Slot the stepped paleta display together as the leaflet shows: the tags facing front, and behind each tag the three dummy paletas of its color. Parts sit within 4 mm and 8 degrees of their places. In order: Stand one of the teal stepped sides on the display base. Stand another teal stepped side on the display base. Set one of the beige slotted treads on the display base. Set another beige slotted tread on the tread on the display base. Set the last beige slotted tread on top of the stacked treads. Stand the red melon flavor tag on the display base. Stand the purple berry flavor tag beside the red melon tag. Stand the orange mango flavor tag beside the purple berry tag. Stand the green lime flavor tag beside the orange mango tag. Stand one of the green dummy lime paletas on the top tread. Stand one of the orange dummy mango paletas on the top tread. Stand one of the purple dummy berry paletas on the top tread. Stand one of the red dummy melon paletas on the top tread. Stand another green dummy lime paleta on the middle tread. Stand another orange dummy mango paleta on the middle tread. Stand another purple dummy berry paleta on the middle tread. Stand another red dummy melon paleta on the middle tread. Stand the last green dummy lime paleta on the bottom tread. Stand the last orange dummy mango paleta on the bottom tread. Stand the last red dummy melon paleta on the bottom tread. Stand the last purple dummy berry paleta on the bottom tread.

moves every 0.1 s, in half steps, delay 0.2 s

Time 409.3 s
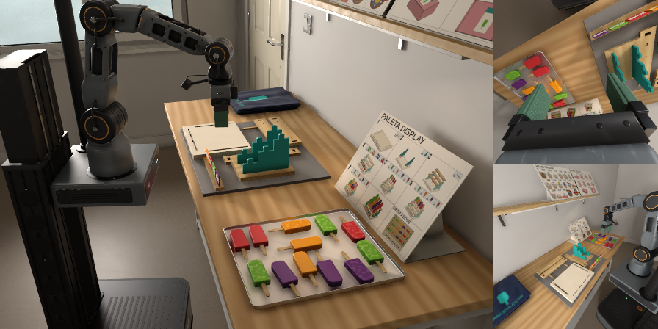C526 R483620564500600500498500600094e403549576

hold
R500494500
R500482500e500482500
R500466500e500464500
R500454500e500456500
R500450500e498458500
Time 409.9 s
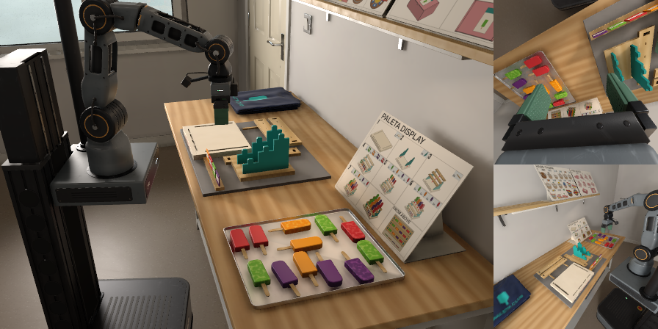C526 R483617564500600500498500600094e402547576

R500454500e498460500
R500458500e500460500
R500460500e500460500
R500468500e502460500
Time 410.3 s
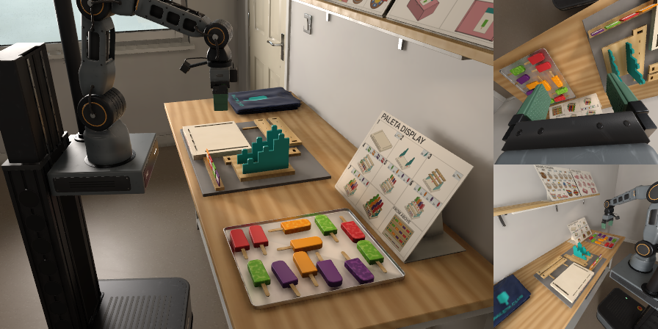C526 R483607564500600500498500600094e402538576

R500482500e504468500
hold
hold
hold
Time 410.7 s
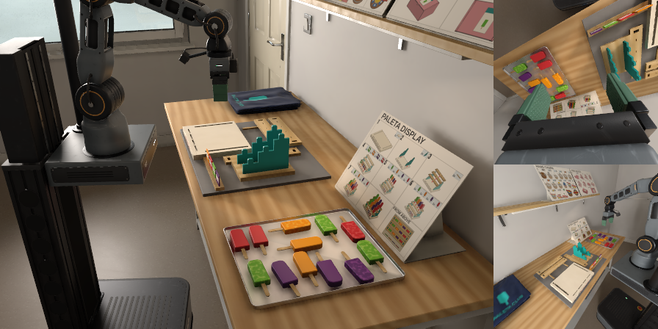C526 R483601564500600500498500600094e402530576

hold
hold
B496500503
B488500510
B477500519
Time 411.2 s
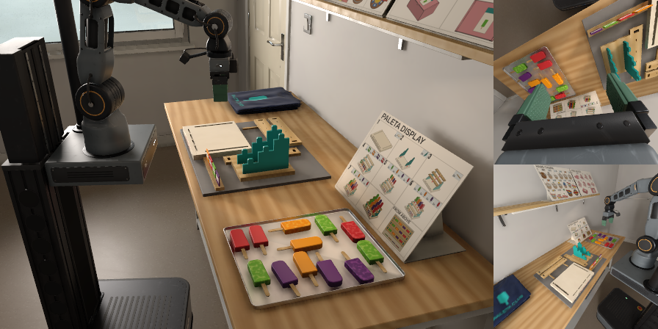C526 R483601564500600500498500600094e402530576

B465499528
B455499536
B448498541
R500500500 B442497547
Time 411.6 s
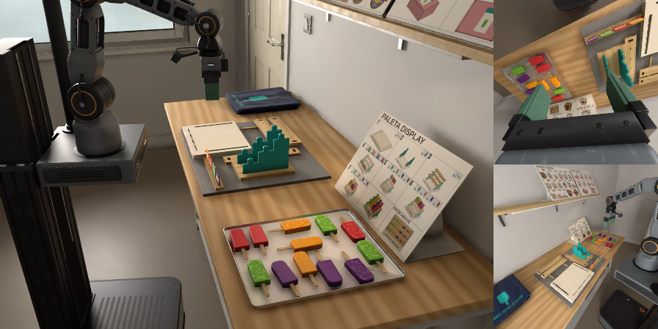C526 R474602569500600500492500600094e393530577

B438497550
B436497549
B435497549
B437497548
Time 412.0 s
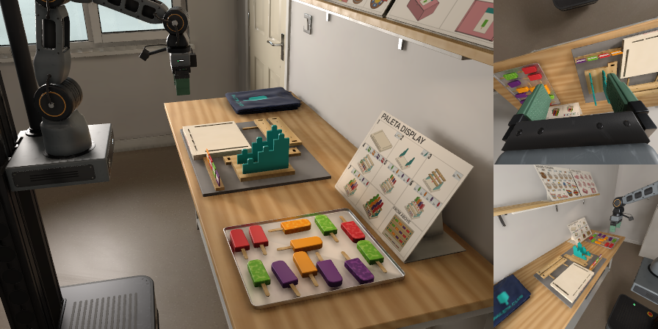C526 R449601581500600500478500598094e368530577

B442497545
B447498541
B454498534
B463499528
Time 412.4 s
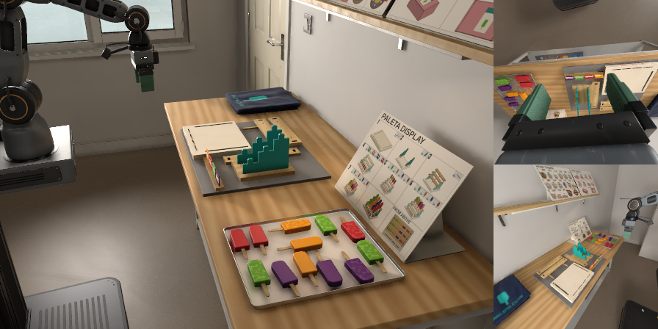C526 R420601589501600500464500593094e341530573

B474499521
B485499511
R504502500 B497500506
B512500510
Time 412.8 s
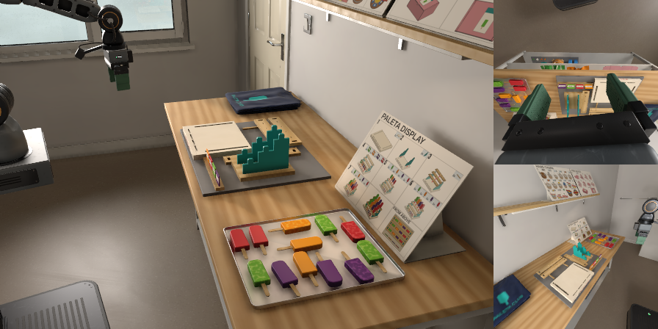C526 R402601591501600500456500590094e325530568

B527500525
R505502504 B539501541
B549502553
B556503557
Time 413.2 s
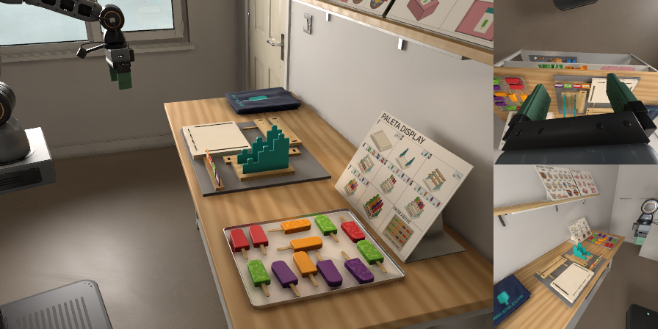C526 R405601596501600500453500588094e328530571

R501500503 B558503557
B555503553
B547502545
B537502535
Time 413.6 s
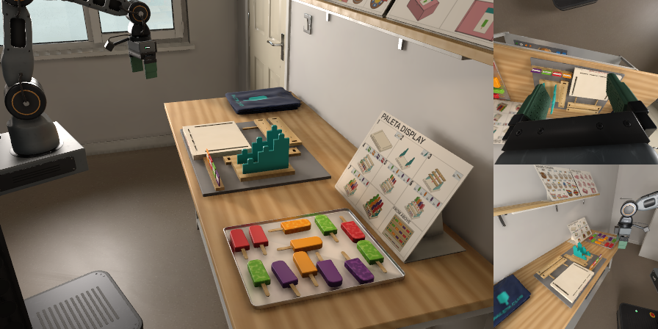C526 R418601626500600500439500579094e345530587

B522501521
R497498495 B510501505
B509500490
B518500478
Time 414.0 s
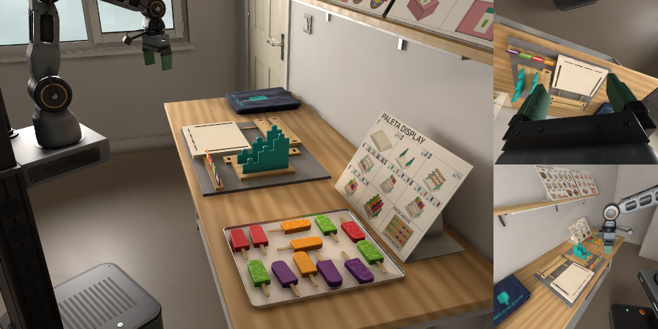C526 R423602647500600500430500572094e356530601

R506502502 B531500467
R506502502 B542499456
B550498446
B557497439
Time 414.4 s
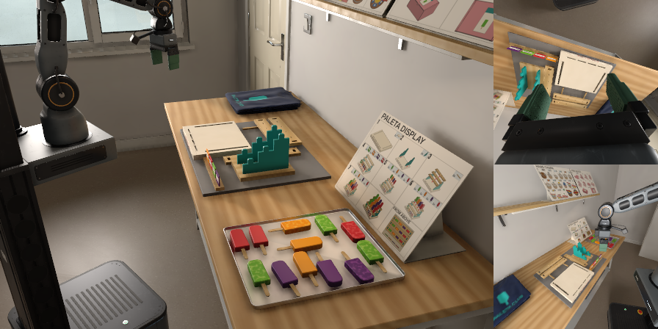C526 R432601647501600500434500575094e363530605

B561497436
R503502499 B563496436
B563496436
B559497441
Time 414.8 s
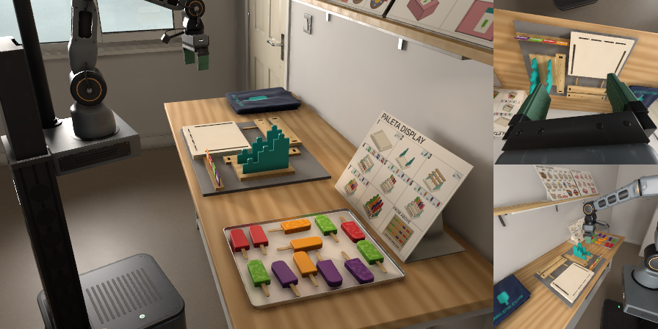C526 R461601644500600500449500586094e385530615

B554497447
B547498452
B537498462
B526499474
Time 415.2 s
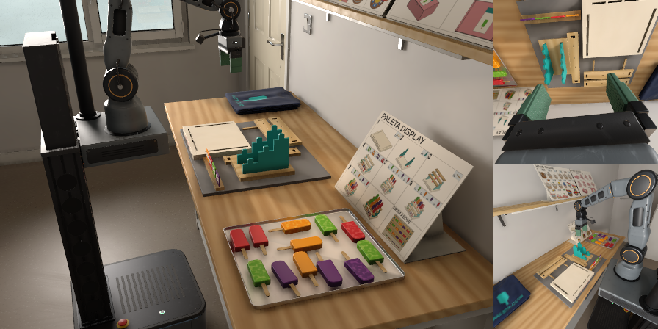C526 R490601636500600500466500594094e410530622

R496498501 B513499488
hold
R496498501
hold
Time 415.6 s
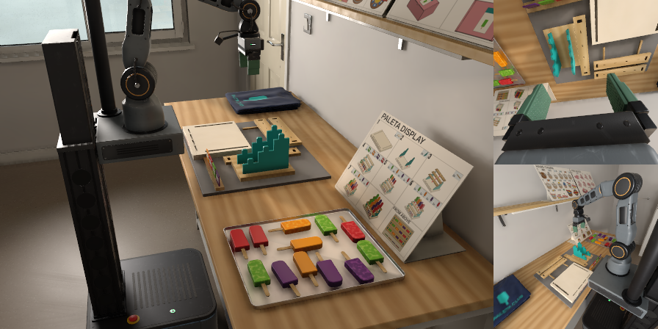C526 R504602631500600500474500597094e422530624

hold
hold
hold
R515518497500500500460 B500500500
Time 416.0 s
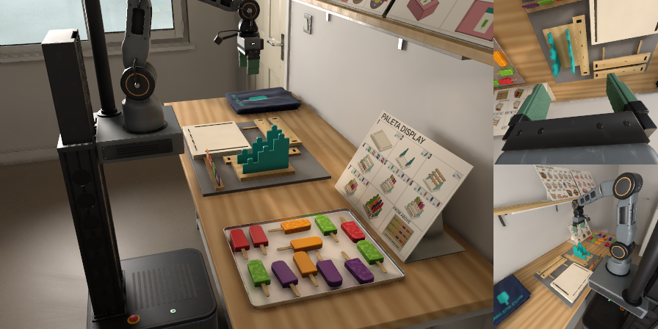C526 R503601631500600500473500596094e422530624

R530538497500500500460
R545558494500500500460
R551574493500502500460
R553586494500502500460
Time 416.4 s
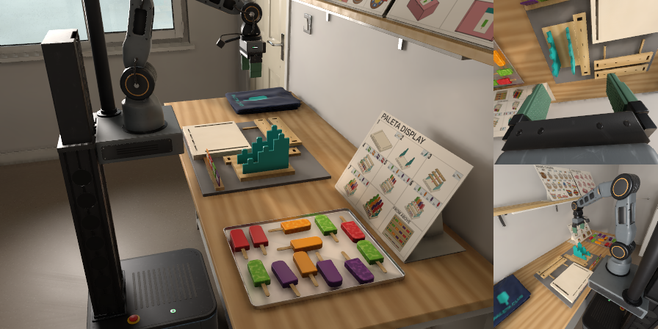C526 R506605631500600500473500596091e426530624

R549592493500500500460
R543594493500500498468
R536596494
R526592496
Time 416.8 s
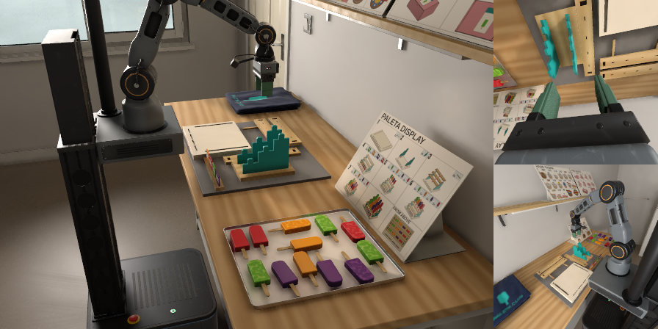C526 R518624630499600500474500597055e443536625

R517584498
R508562500
R502542500
R500522500
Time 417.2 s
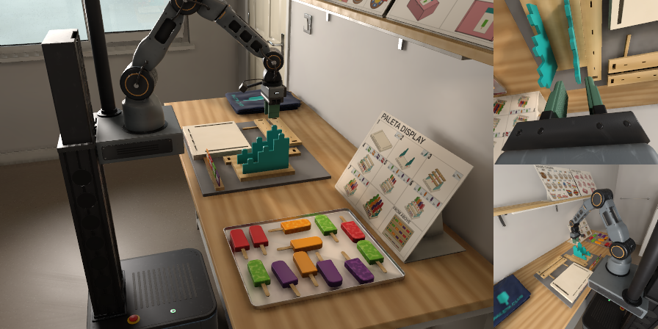C526 R524644629500600500474500597032e457543625

hold
hold
hold
R500502502
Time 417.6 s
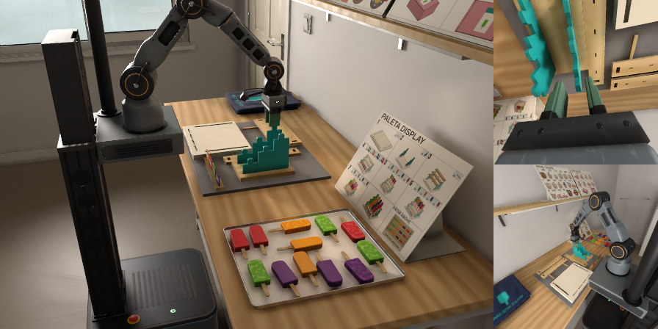C526 R524650629500600500474500597032e460546625

R499508504
R499516504
R500524502
R500534500
R500544500
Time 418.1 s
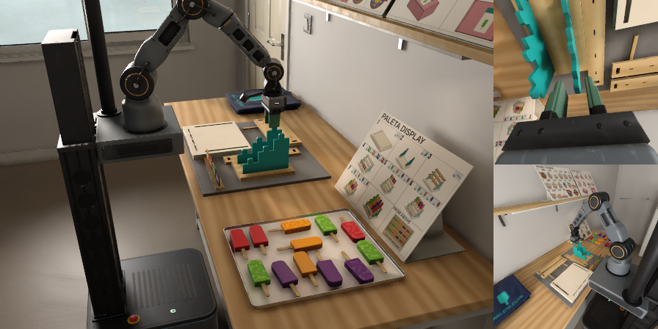C526 R524651629500600500474500597032e461546626

R500546498
R498542500
R498530500
R500522500
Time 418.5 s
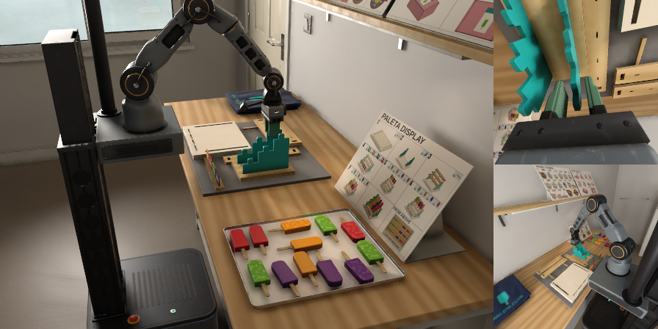C526 R524660629500600500474500597032e465550626

hold
R500504500
R500500500500500500468
hold
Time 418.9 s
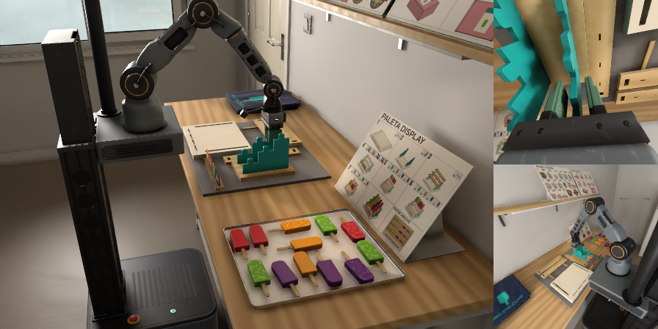C526 R524665629500600500474500597032e468553626

hold
hold
hold
hold
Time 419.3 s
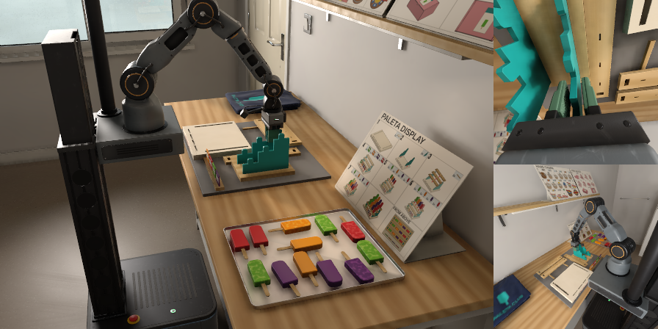C526 R524666629500600500474500597018e468553626

hold
hold
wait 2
R500478500
R500458500
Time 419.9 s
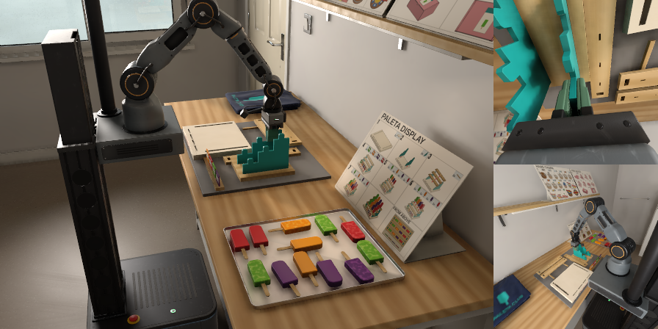C526 R524665629500600500474500597009e468553626

R497454505
R492462515
R484472533
R472482551
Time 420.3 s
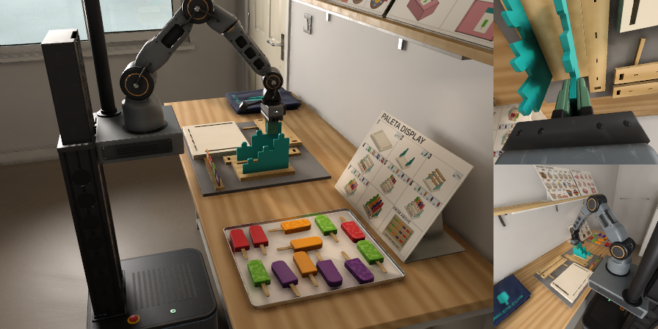C526 R524658630500600500474500597009e464549626

R461490571
R454496584
R451498589
R450498593
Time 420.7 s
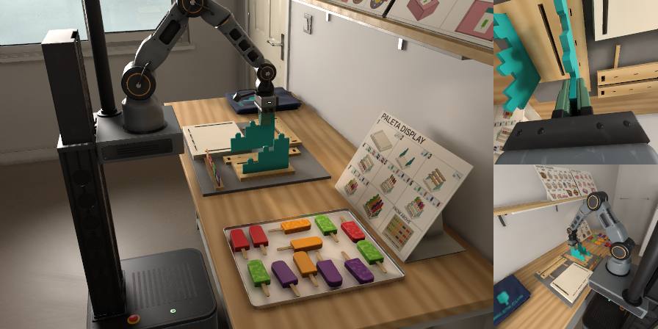C526 R517654643501600500474500597009e459545631

R450498593
R450498593
R450498593
R448500593
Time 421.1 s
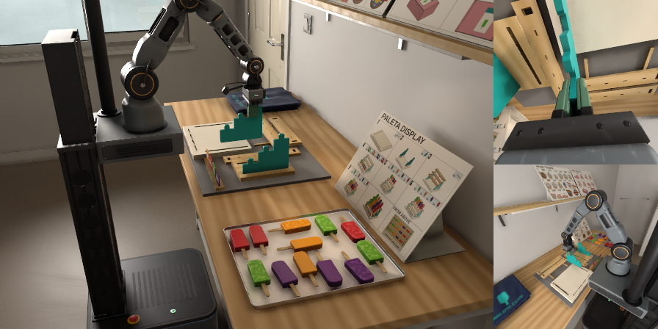C526 R506654663501600500474500597009e453543639

R450500593
R450498593
R450498593
R450498593
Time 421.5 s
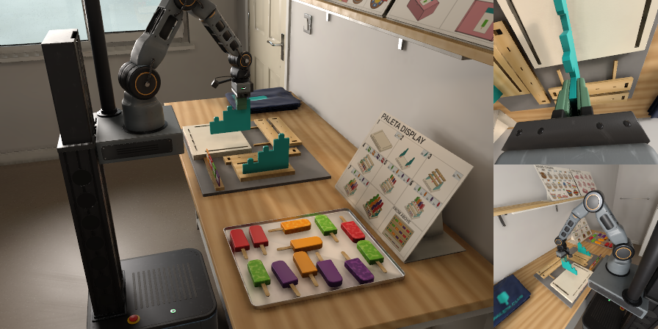C526 R494654684501600500474500597009e448543648

R450500593
R453500590
R460504577500502500500
R468510560
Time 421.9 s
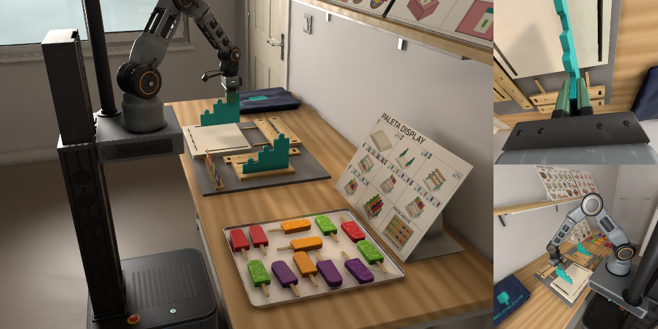C526 R483654704501600500474500597009e443545658

R480520541
R491524521
R498514508
hold
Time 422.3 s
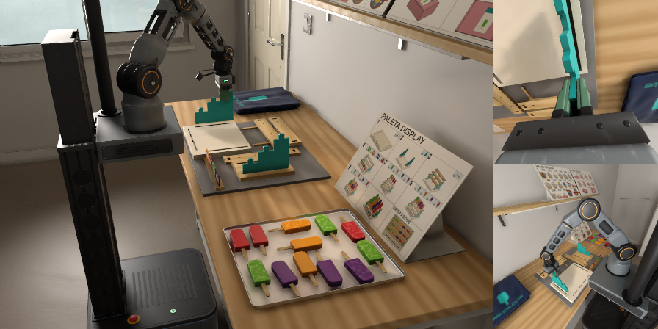C526 R477657716501600500475501597009e441549665

hold
R500500498
hold
R498502500
R496504501
R496506501
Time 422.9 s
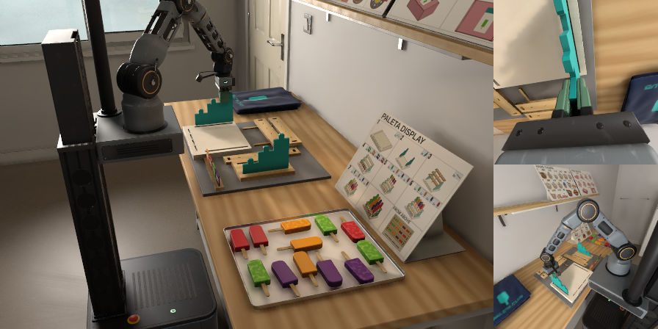C526 R477658716501600500475500597009e442550667

R498506500
R500506500
R500506500
R500504500
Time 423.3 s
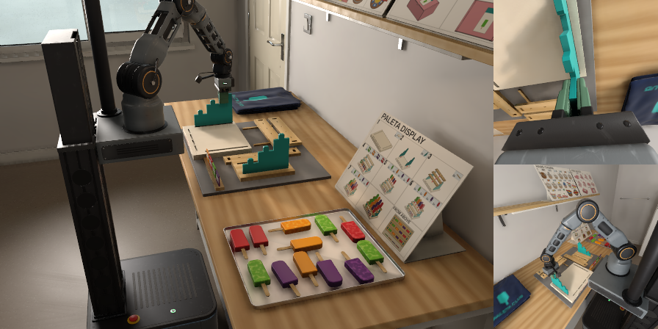C526 R476659716501600500475500597009e442550667

R500504500
R500506500
R500508500
R500508498
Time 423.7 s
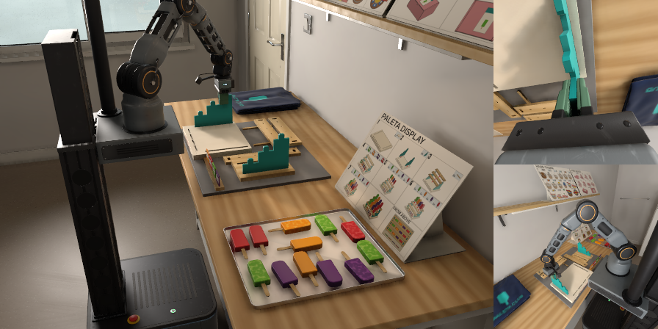C526 R476660717501600500475500597009e442551668

R500506498
R500506500
R498508500
R498508500
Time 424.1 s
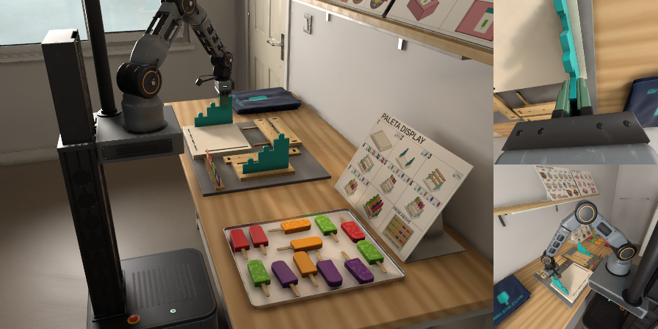C526 R476662716501600500475500597009e443552668

R500506500
R500498500
hold
hold
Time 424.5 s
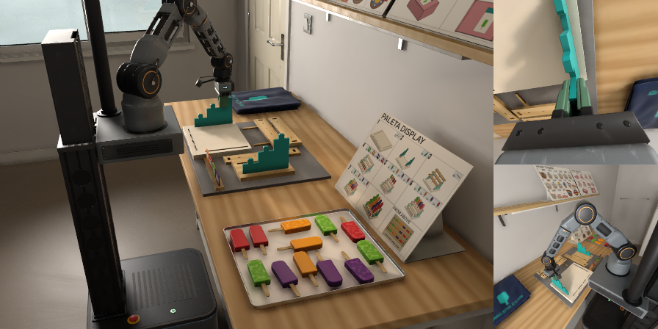C526 R476663717501600500475500597009e443552669

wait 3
R500500498500500500523
hold
hold
R500500500
hold
hold
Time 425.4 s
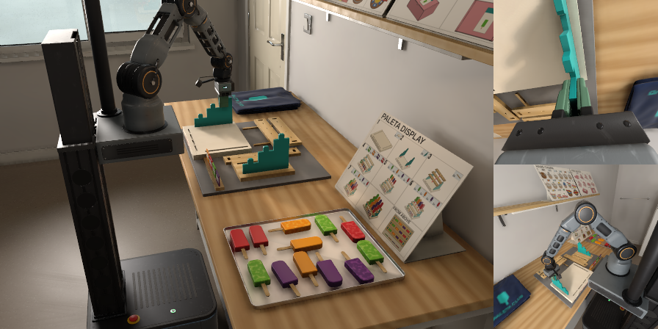C526 R476663716501600500475500597010e443552669

hold
hold
R500494500
R500476500
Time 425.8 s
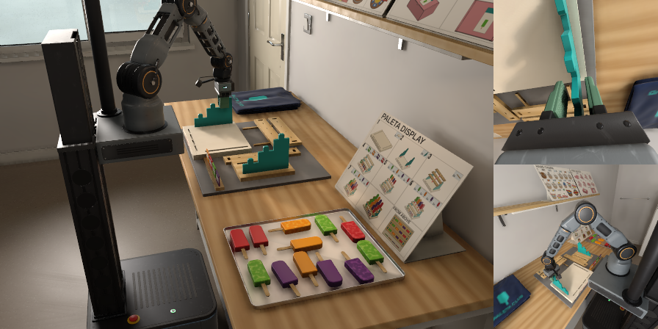C526 R476663716501600500475500597032e443552669

R500454500
R500438500
R500436498
R503446497
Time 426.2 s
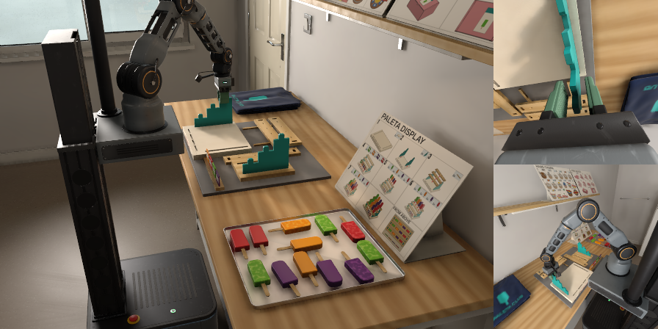C526 R476656716501600500475500597032e442550667

R507460487
R515472471
R523482452
R534492432
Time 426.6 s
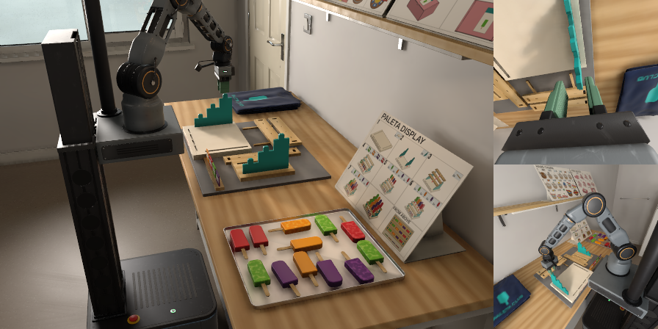C526 R477645714501600500475500597032e438544661

R542498415
R545500410
R546500406
R546502406
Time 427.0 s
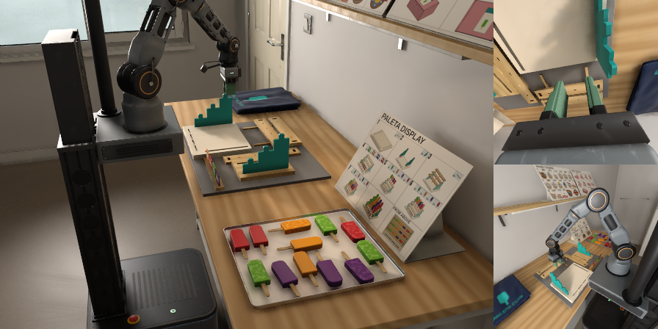C526 R485644698500600500475500597032e439541653

R546502406
R546500408500500500500
R546500408
R546500406
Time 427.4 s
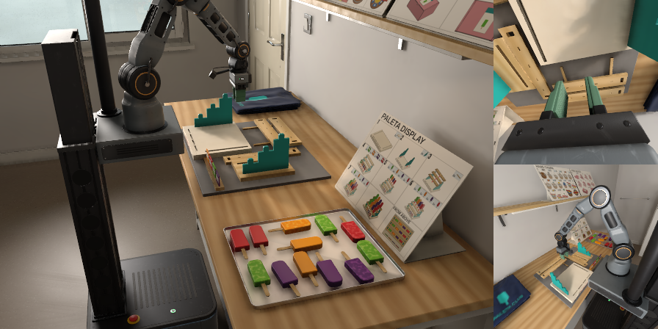C526 R495644678500600500475500597032e442538644

R549502405
R548502406
R546502406
R546500406
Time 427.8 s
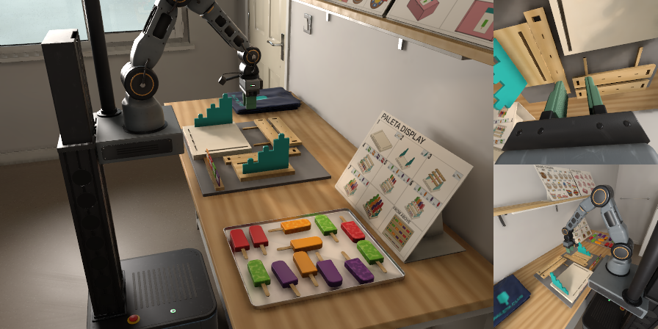C526 R505644657500600501475499597032e446538636

R548500408
R548502408
R546502408
R546502408
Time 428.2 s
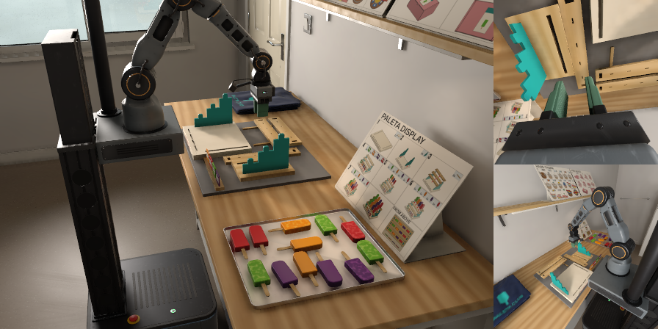C526 R516644636500600501475500597032e451540629

R545502414
R538508427
R530514441
R518520465
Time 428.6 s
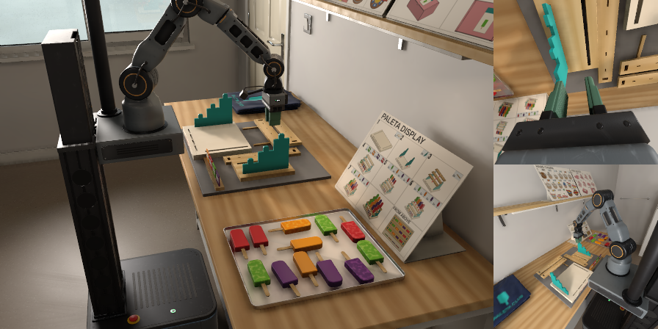C526 R525645617500600500475500597032e457544621

R510522484
R503514495
hold
hold
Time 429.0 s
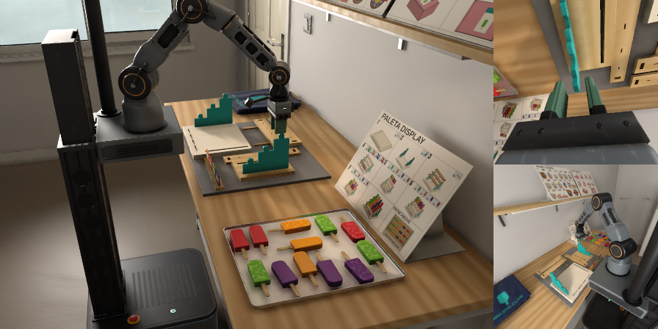C526 R529649610500600500475500597032e462548617

hold
R504504499
R506508499500498502500
R504516499
R500526500500500500500
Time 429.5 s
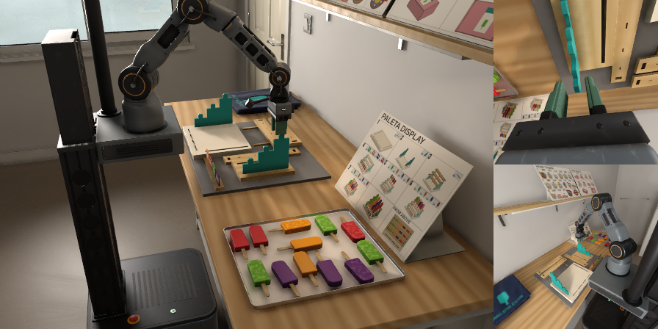C526 R529650610500600500475500597032e463548617

R498536500
R498542500
R500544500
R500542500
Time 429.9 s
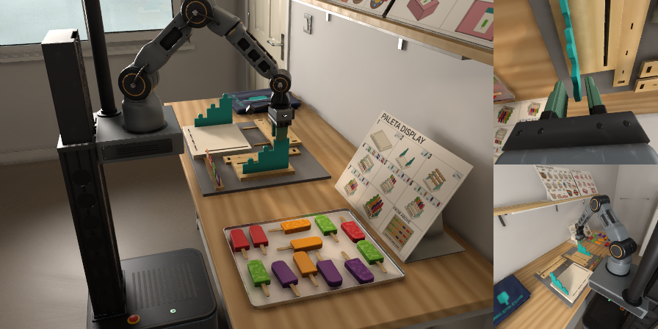C526 R529656610500600500474500597032e466551617

R500534500
R500522500
R498510500
hold
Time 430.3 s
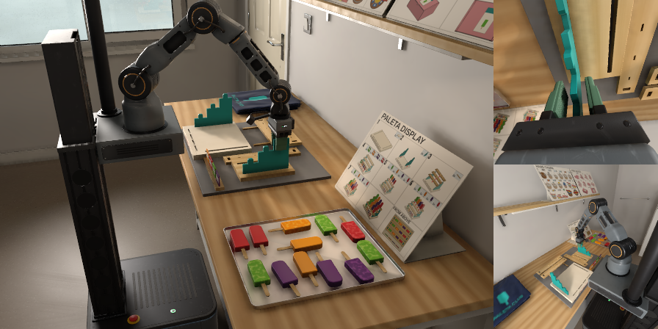C526 R530665610500600500474500597032e470555616

R500500500
R500500500500500500468
hold
hold
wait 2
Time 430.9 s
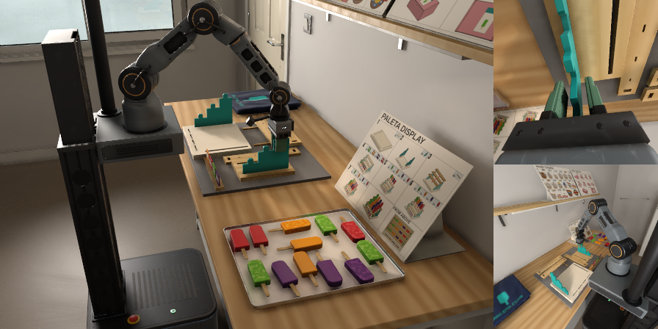C526 R529665610500600500474500597032e470556616

hold
hold
hold
hold
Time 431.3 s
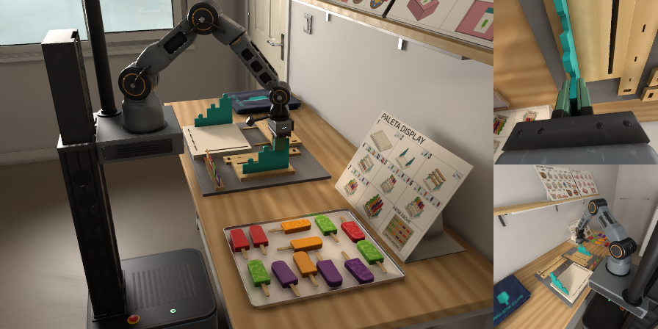C526 R529665610500600500474500597009e470556616

hold
R502480500
R500460500
R497454503
R491460510
R480468524
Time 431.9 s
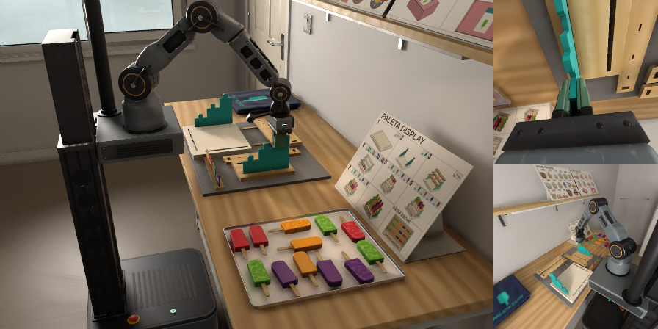C526 R529661610500600500474500597009e468554616

R466476539
R452484557
R443488569
R438490574
